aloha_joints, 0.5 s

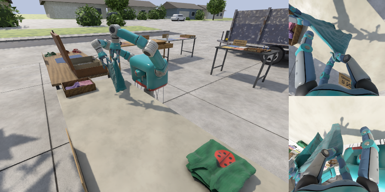R joints 122 51 -86 80 -33 78 43, 455 -43 276, -18 51 -84, -97 -23 7, 0, tips 0 -7 125, 76 0 122, 0 4 127, -75 0 122. L joints 137 52 -85 73 -51 105 -132, 446 138 369, 7 -7 -100, -99 13 -8, 0, tips 0 2 124, 76 0 122, 0 -11 125, -83 0 119. Torso joints 298. Base. Camera 892 1174 640, -50 -72 -49, -82 58 -1
[2.384, 0.905, -1.490, 1.281, -0.887, 1.838, -2.298, 0.00, 0.000, 0.002, 0.124, 0.076, 0.000, 0.122, 0.000, -0.011, 0.125, -0.083, 0.000, 0.119, 2.130, 0.887, -1.500, 1.398, -0.583, 1.365, 0.743, 0.00, 0.000, -0.007, 0.125, 0.076, 0.000, 0.122, 0.000, 0.004, 0.127, -0.075, 0.000, 0.122, 0.298, 0.000, 0.000, 0.000]

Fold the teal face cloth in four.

[2.363, 0.894, -1.544, 1.363, -0.928, 1.750, -2.202, 0.00, 0.000, -0.016, 0.112, 0.075, 0.000, 0.122, 0.000, 0.017, 0.107, -0.085, 0.000, 0.117, 2.314, 0.871, -1.619, 1.395, -0.755, 1.505, 0.908, 0.00, 0.000, 0.015, 0.111, 0.076, 0.000, 0.122, 0.000, -0.027, 0.106, -0.075, 0.000, 0.122, 0.300, 0.000, 0.000, 0.000]
